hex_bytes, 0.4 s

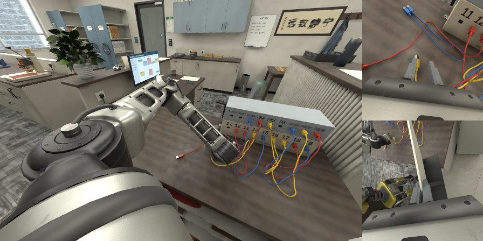R 523 174 -117, -30 82 50, 94 35 0, 4. L 159 450 403, 9 71 70, 99 -1 -11, 28. Base. Head 55 35. Camera 501, 0 57 82, 100 0 0

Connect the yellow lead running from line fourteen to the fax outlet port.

800800800800800800FFF7FA7E981182D8387DDBDF800800800800800
